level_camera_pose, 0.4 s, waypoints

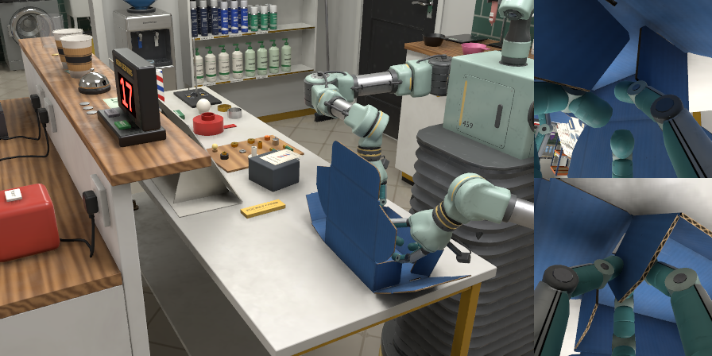R 255 692 1270, 1 99 -14, 38 -13 -91, 0, tips 0 -8 146, 4 5 145, -6 5 146. L 289 681 1061, -47 80 37, -6 39 -92, 9, tips 0 0 147, 16 -9 108, -16 -10 108. Base. Camera 1531, 0 42 91, 100 0 0
R564673568501599486538487409000t500500500i500500500m500500500 L572670515453580537494539408009t500500500i500500500m500500500 B500500500

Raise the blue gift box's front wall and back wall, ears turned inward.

R559679566511599490536487408015t500519489i480485484m522486483 L572671515454580538494540408011t500502500i499500500
